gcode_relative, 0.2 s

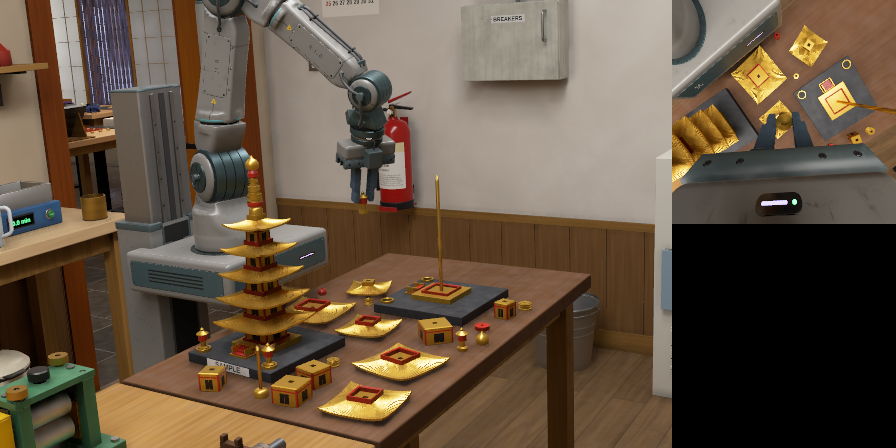R 356 93 270, -22 13 -97, 52 86 -1, 22. Base. Camera 1373 -1442 631, -56 80 -22, 82 57 -6

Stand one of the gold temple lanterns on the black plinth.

G91 G1 X3.8 Y14.9 Z-53.7 A0.0 B0.0 C0.0 S0.5
